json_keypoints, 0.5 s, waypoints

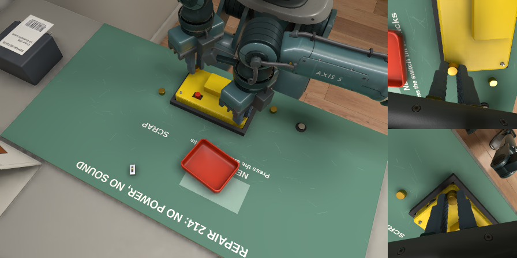R 332 -78 61, 0 0 -100, -88 48 0, 15. L 408 70 62, 0 0 -100, -95 31 0, 15. Base. Camera 756 134 617, -43 -22 -88, -46 89 0
{"right": {"points": [331.6, -78.0, 180.9, 347.4, -86.2, 60.9, 316.7, -69.4, 60.9]}, "left": {"points": [407.5, 70.1, 181.8, 391.0, 75.7, 61.8, 424.1, 64.8, 61.8]}, "base": [0.0, 0.0, 0.000]}

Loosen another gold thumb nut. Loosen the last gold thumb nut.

{"right": {"points": [331.4, -77.3, 180.8, 339.6, -71.0, 60.8, 324.2, -83.9, 60.8]}, "left": {"points": [407.6, 69.9, 181.7, 401.2, 62.4, 61.7, 413.9, 77.8, 61.7]}, "base": [-0.2, -0.1, 0.000]}
